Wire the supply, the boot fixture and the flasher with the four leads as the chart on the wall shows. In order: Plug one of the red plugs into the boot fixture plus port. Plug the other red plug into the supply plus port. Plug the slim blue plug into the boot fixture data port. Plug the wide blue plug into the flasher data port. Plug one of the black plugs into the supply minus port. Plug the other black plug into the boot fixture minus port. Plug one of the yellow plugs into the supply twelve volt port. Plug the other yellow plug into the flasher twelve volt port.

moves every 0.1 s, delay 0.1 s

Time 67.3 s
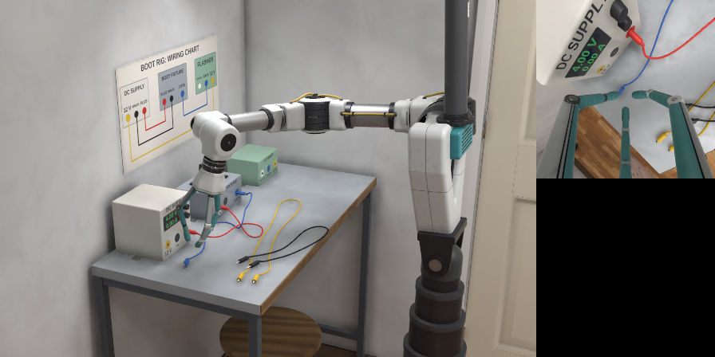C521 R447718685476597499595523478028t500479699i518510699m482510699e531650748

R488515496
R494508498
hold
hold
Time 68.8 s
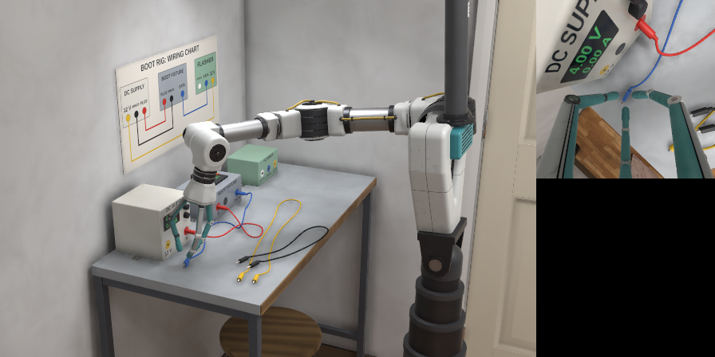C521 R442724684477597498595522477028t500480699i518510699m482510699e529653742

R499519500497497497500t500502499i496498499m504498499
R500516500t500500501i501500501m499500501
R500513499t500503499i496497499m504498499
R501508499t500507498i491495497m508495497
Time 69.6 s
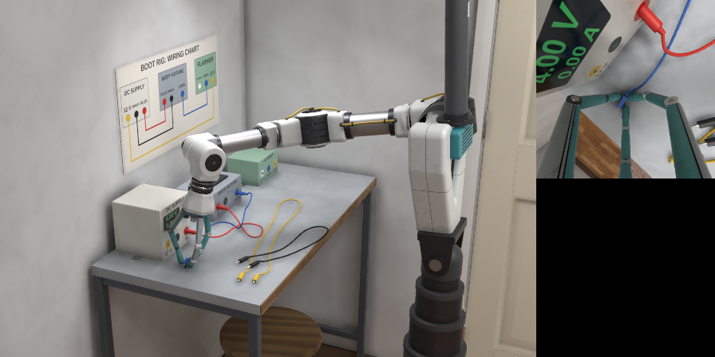C521 R442731684480598494596519479019t500482699i511506697m486508699e529658741

hold
Rm504497500
Rm504497500
Rm504498500
Rm505498500
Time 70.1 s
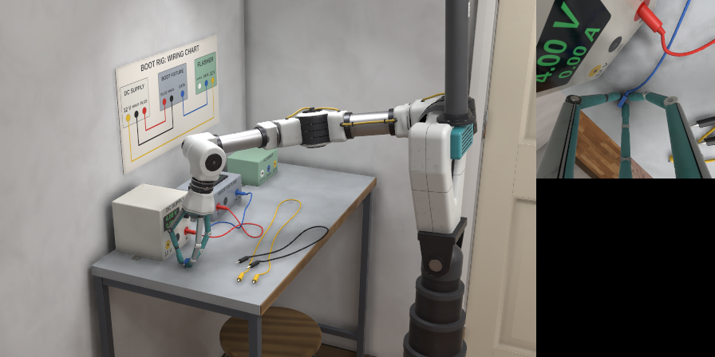C521 R442731684480598494596519479016t500481699i511506698m490506700e529658741

Rm504498500
Rm504498500
Rm504498500
Rt500503499i498499500m504498498
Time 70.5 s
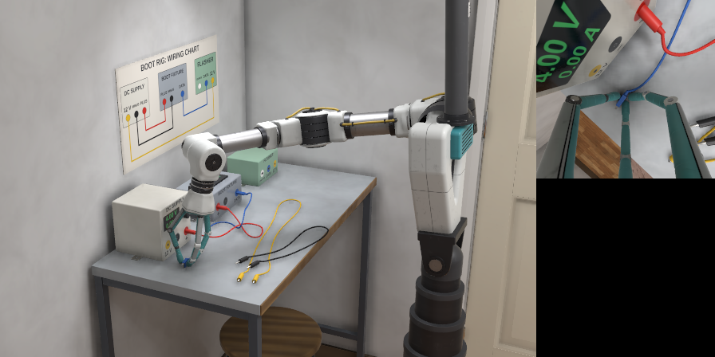C521 R442731684480598494596519479012t500481699i511506698m494503699e529658741

Rt500508498i493496498m508495496
R502501499500501500500t500511497i488494496m512493494
R507500496500505500500i490495497
R515498492499511499500i491495497m511493495
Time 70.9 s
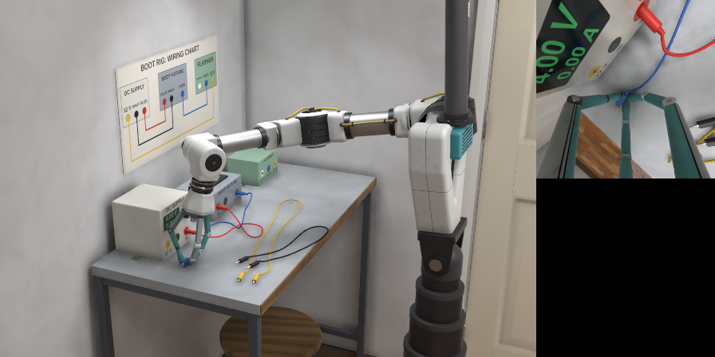C521 R442732684480598494596519479005t500484698i508504697m498502698e529658741

R522498489499516497500t500509497
R525498488499518496500t500507498i493497498m509494496
R523498489499517497500
R520498491499514497500
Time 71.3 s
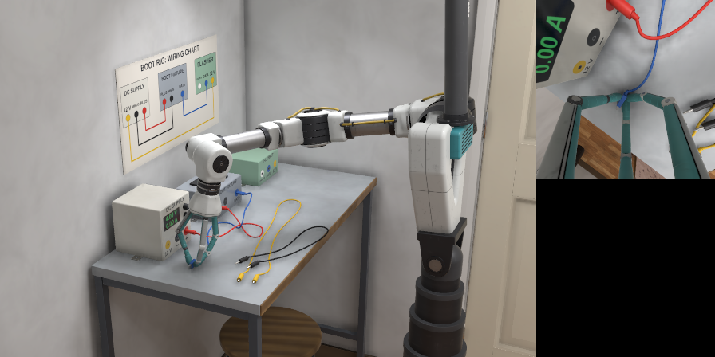C521 R448731681481598496592516464004t500485698i507503697m499502698e530658743

R513500494500509498500
R507501496t500505499i495497498m506495497
Rt500502499i498499499m502498499
Rt500499500i501500500m499500500
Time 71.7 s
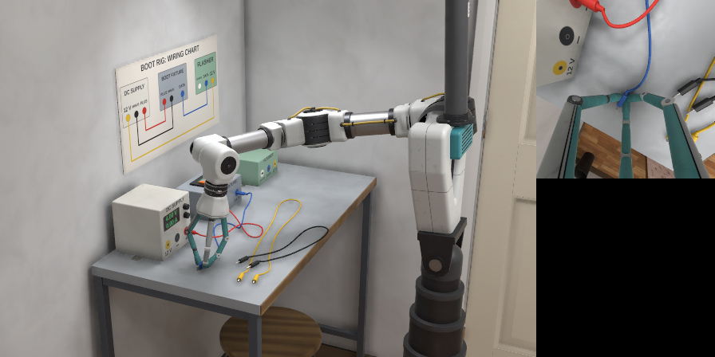C521 R453732680483599497587514453005t500485698i507504698m499502698e530658743

Rt500499500i501501500m499501500
Rt500499500i502501500m498501500
Rt500498500i502502500m498502500
Rt500495500i507504501m494503500
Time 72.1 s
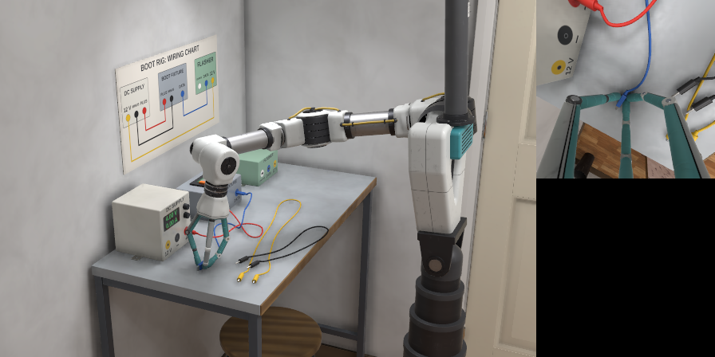C521 R454732679483599498587514453008t500483698i508504697m497503698e530658743

Rt500494501i509506502m487507501
Rt500497501i510507503m485508502
Rt500500501i510508503m491504501
R500499500499500500500t500502500i511508503
